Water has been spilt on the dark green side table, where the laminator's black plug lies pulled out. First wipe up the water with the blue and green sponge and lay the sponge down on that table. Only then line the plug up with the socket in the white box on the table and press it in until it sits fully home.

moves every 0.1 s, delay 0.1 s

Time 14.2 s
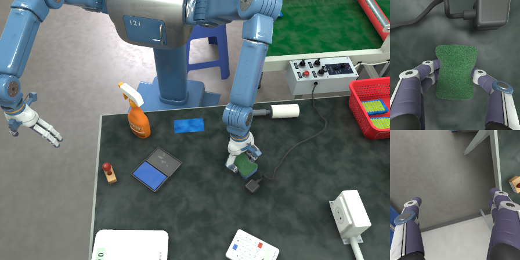C555 R375720399500600500598500479126t500425646i512574647m488574647e392638480 L541751391516598487421505438045t500533645i512471647m488471647e548639463

L475502482t500499500i500505499m500504499
L480502485t500500501i500505499
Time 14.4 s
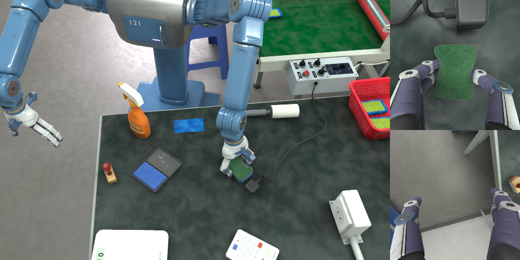C555 R375720399500600500598500479126t500425646i512574647m488574647e392638480 L536751388516598487421505438047t500534645i512470647m488470647e541639459

L485502490t500500501
L492502495t500498499i500507499m500507499
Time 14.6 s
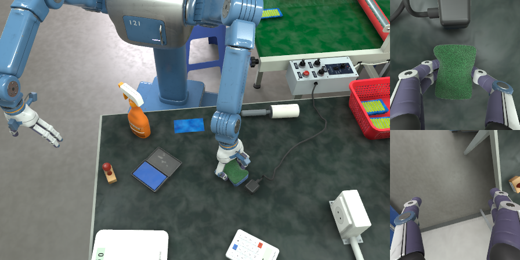C555 R374720399500600500598500479126t500425646i512574647m488574647e392638480 L533751385516598487421505438048t500534646i512469647m488469647e535639457

L496502499
Lt500498499
